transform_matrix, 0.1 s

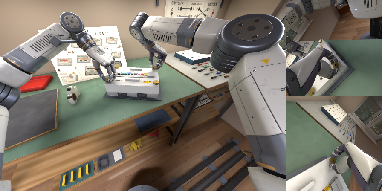R 660 -94 98, 1 -1 -100, 47 -88 1, 18, tips 15 30 124, 24 63 125, 7 63 125, -10 43 56, -22 42 51. L 535 154 98, 0 0 -100, 35 94 0, 18, tips 15 -29 124, 24 -62 126, 6 -63 125, -10 -42 56, -22 -42 51. Base. Head -2 41. Camera 134 -2 338, 75 -3 -66, -4 -100 0
right matrix: 0.881 0.474 0.007 0.660 0.474 -0.881 -0.006 -0.094 0.004 0.009 -1.000 0.098; gripper: 0.018; thumb: 0.015 0.030 0.124; index: 0.024 0.063 0.125; middle: 0.007 0.063 0.125; ring: -0.010 0.043 0.056; little: -0.022 0.042 0.051
left matrix: -0.937 0.349 0.003 0.535 0.349 0.937 0.000 0.154 -0.002 0.001 -1.000 0.098; gripper: 0.018; thumb: 0.015 -0.029 0.124; index: 0.024 -0.062 0.126; middle: 0.006 -0.063 0.125; ring: -0.010 -0.042 0.056; little: -0.022 -0.042 0.051
base: 0.000 0.000 0.000
head: -0.036 0.720

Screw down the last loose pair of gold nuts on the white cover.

right matrix: 0.785 0.619 0.002 0.661 0.619 -0.785 0.004 -0.095 0.005 -0.002 -1.000 0.098; gripper: 0.004; thumb: 0.015 0.032 0.124; index: 0.024 0.062 0.125; middle: 0.007 0.062 0.125; ring: -0.011 0.043 0.056
left matrix: -0.981 0.194 0.002 0.535 0.194 0.981 0.000 0.153 -0.002 0.000 -1.000 0.098; gripper: 0.004; thumb: 0.015 -0.031 0.124; index: 0.024 -0.062 0.125; middle: 0.006 -0.063 0.124; ring: -0.010 -0.043 0.056
